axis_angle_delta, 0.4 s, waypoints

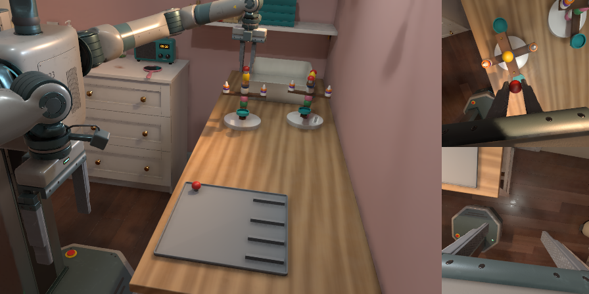R 343 -409 227, 0 0 -100, 0 -100 0, 128. L 578 595 272, 0 -1 -100, 99 -11 0, 29. Base. Camera 685 -894 698, -11 88 -47, 99 16 5

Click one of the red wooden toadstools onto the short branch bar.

right position: 0.0 -0.1 0.0
left position: -0.6 10.7 0.6; rotation: 0.13 -0.06 0.99 5.5; gripper: 1.4
base: 0.0 -0.1 0.0
